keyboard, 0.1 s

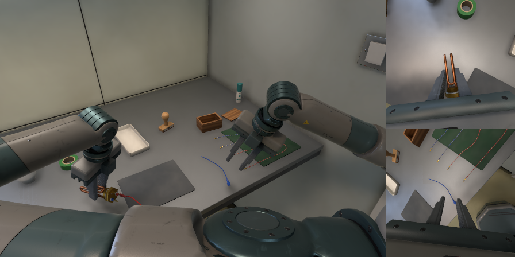R 119 526 577, -30 92 24, 80 39 -47, 34. L -285 564 504, -26 96 13, 42 -1 91, 27. Camera 609, -1 57 82, 100 2 0

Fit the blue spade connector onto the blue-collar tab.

R> a2 f3 s1 q3 l2 L> d17 r11 w11 q3 l2 x27
